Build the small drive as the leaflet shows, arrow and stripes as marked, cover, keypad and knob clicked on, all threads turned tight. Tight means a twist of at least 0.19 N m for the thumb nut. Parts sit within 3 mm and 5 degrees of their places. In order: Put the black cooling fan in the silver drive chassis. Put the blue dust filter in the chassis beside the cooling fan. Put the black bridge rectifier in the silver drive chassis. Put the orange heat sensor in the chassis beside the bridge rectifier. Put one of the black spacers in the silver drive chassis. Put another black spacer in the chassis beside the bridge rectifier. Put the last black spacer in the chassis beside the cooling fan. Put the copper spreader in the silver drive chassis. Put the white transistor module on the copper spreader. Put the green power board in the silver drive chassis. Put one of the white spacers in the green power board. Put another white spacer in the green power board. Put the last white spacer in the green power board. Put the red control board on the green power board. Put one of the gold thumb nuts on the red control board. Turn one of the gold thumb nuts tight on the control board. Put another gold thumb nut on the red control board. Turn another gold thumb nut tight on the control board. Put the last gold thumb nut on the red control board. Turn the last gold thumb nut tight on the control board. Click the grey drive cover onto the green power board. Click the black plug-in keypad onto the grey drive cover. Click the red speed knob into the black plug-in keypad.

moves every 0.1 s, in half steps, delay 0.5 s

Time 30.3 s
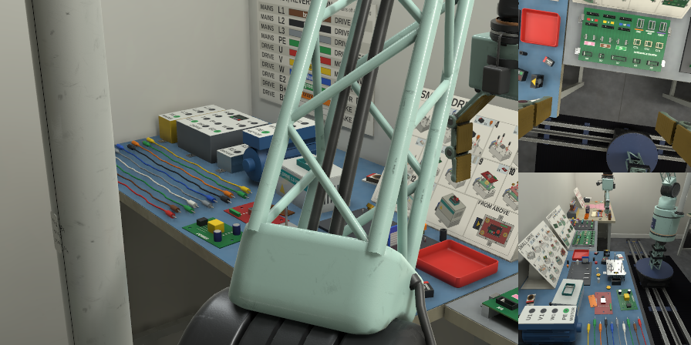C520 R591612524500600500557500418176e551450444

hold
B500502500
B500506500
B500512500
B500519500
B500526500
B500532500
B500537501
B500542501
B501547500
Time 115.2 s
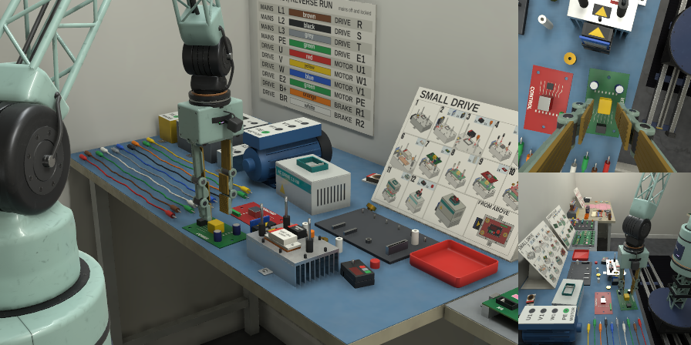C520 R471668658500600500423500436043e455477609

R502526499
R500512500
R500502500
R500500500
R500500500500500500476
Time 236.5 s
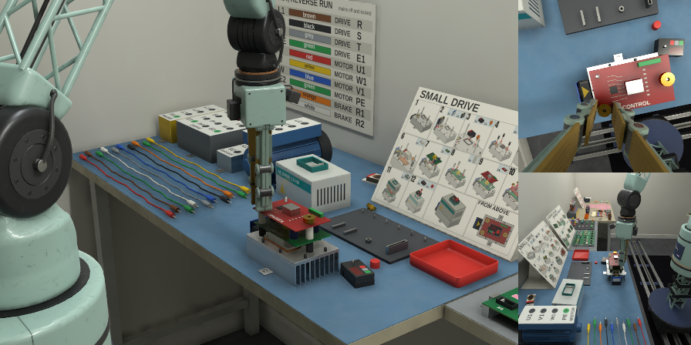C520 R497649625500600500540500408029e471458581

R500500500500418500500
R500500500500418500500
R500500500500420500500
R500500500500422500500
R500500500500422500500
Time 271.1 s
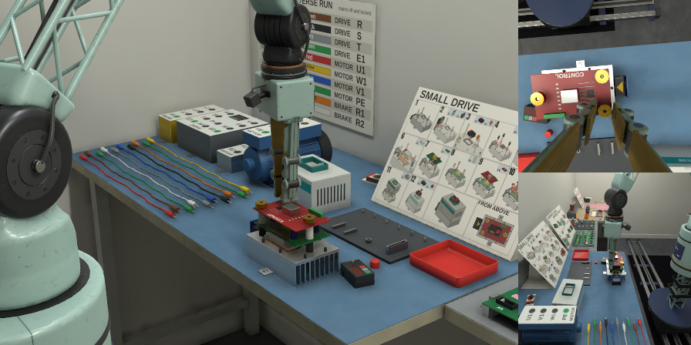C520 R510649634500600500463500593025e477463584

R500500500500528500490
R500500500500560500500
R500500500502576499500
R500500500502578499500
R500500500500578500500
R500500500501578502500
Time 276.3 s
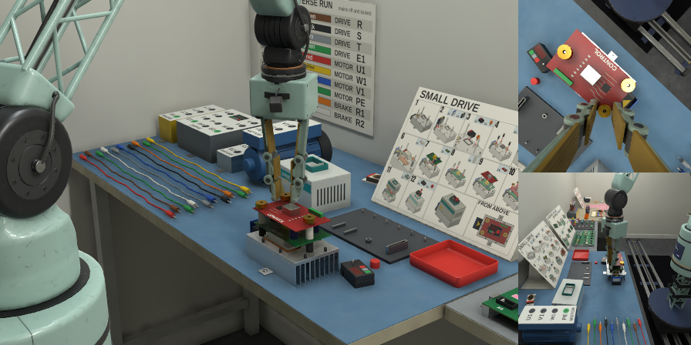C520 R510649634500600500405500531029e477463584

R500500500500422500500
R500500500500422500500
R500500500498422501500
R500500500498422501500
R500500500500420500500
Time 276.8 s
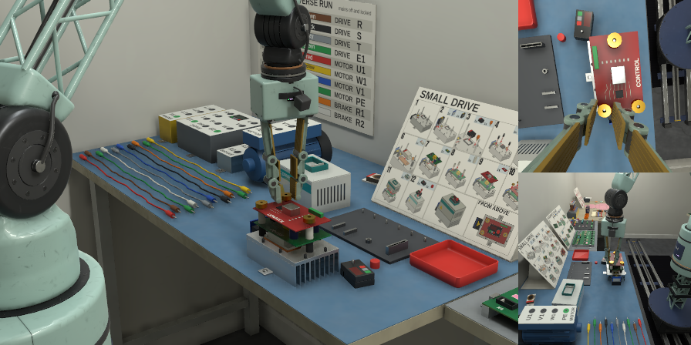C520 R510649634500600500412500452029e477463583

R500500500500418500500
R500500500500418500500
R500500500500418500500
R500500500500420500500
R500500500500420500500
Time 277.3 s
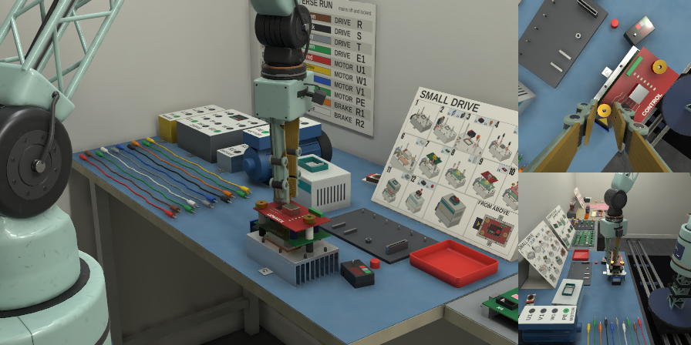C520 R510649634500600500462500408029e477463584

R500500500500418500500
R500500500500418500500
R500500500500422500500
R500500500500422500500
R500500500500422500500
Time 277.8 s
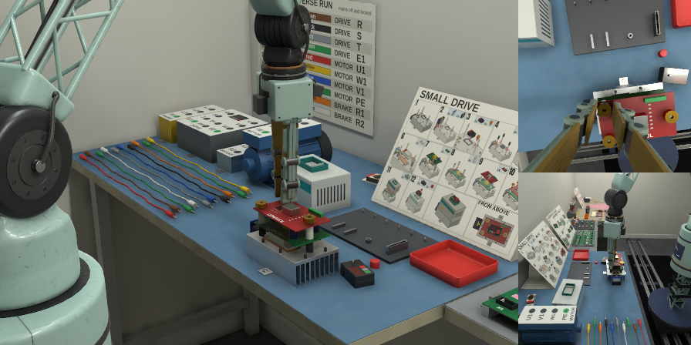C520 R510649634500600500545500411029e477463584

R500500500500422500500
R500500500500422500500
R500500500500422500500
R500500500500422500500
R500500500500422500500
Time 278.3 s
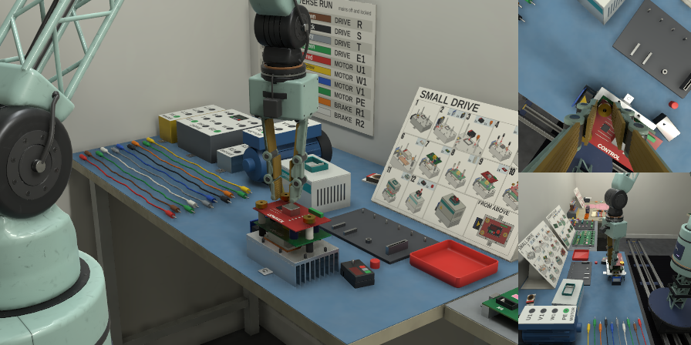C520 R510649634500600500592500461029e477463584

R500500500500420500500
R500500500500420500500
R500500500500422500500
R500500500500422500500
R500500500500422500500
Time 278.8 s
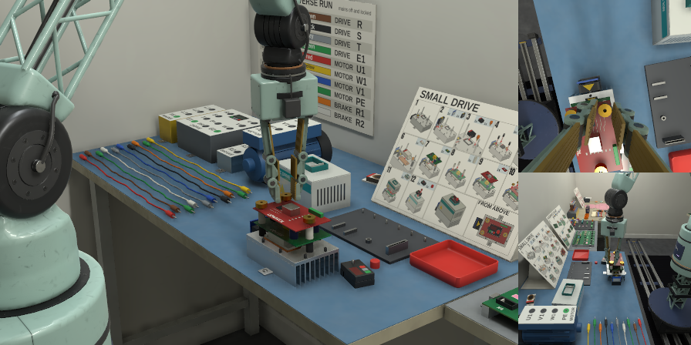C520 R510649634500600500594500534029e477463584

R500500500500422500500
R500500500500422500500
R500500500500422500500
R500500500500424500500
R500500500500448500500
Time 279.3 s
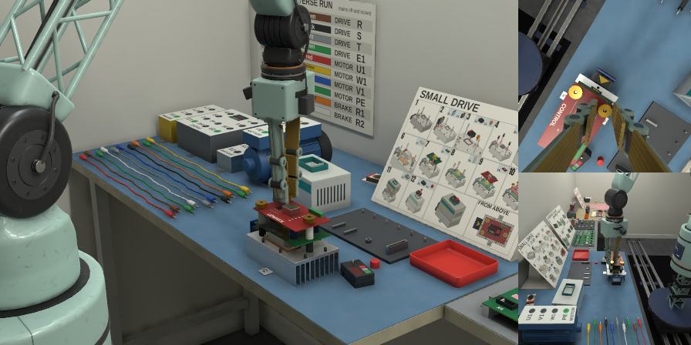C520 R510649634500600500545500589029e477463583

R500500500500480500486
hold
hold
hold
R500500500500504500500
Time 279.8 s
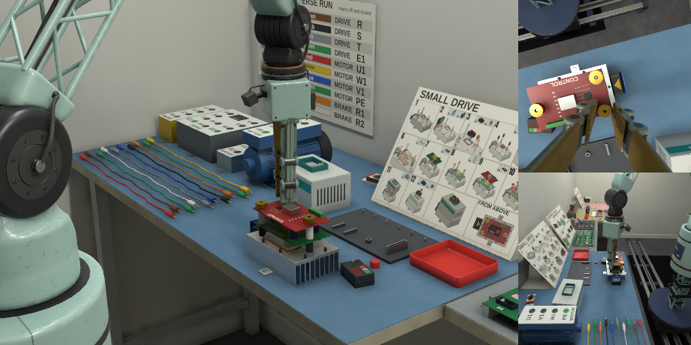C520 R510649634500600500472500596029e477463583

R500500500500528500500
R500500500500558500490
R500500500500574500500
R500500500500578500500
R500500500500578500500
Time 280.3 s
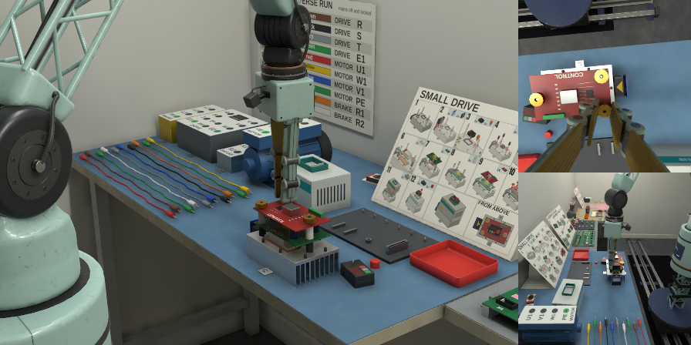C520 R510649634500600500464500593022e477463584

R500500500500578500500
R502500499500578500500
R502500499500580500500
R500500500500580500500
R500500500500578500500
